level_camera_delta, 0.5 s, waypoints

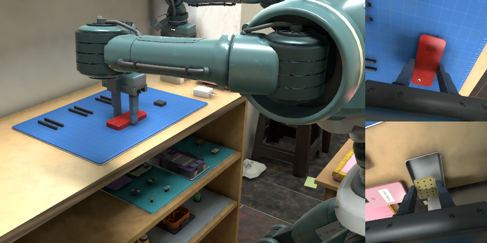R -7 388 1346, 6 100 8, -79 0 61, 40. L -144 434 988, -1 100 1, 80 1 -60, 46. Base. Camera 458, 0 41 91, 100 -1 0

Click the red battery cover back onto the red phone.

R499501501500500500497 L501492500499504499490 B500500500
